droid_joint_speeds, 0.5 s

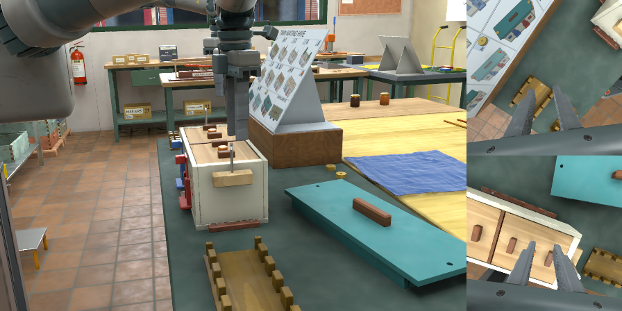R joints 112 56 -112 134 -84 79 73, 438 -263 178, 0 1 -100, 5 -100 -1, 34. L joints 108 42 -109 109 -80 79 10, 574 216 187, 0 0 -100, -81 -59 0, 33. Torso joints 756. Base. Camera 131 -1086 393, 32 90 -29, 94 -35 -3

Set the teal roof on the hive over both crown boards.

[-0.09, 0.12, -0.05, -0.59, -0.02, 0.02, -1.96, 0.66, 0.00, 0.00, 0.00, 0.00, 0.00, 0.00, 0.00, 0.74, 0.000, 0.000, 0.000, 0.000]
